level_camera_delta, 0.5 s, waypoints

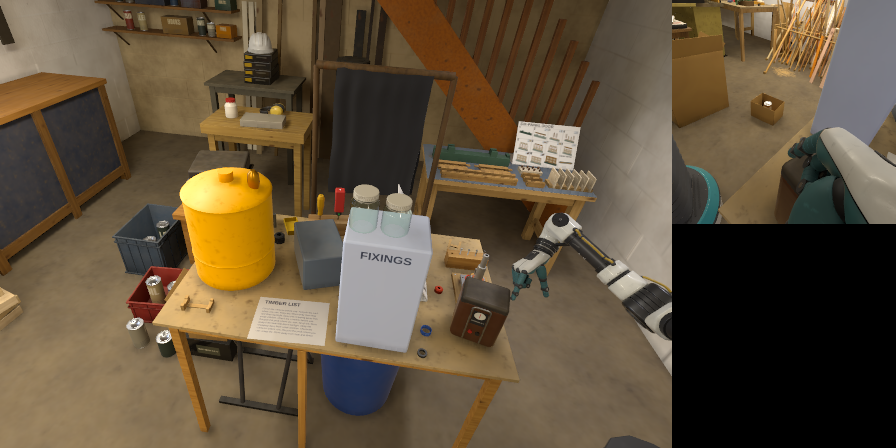R 639 803 810, 6 87 -49, -98 -4 -20, 72, tips 15 -12 123, 15 105 124, 6 44 74, -10 40 66, -22 39 60. Base. Camera 1038, 3 57 82, 100 -5 0

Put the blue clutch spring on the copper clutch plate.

R499500499500500500499t500500500i500500500m500500500r500500499l500500500 B555606410
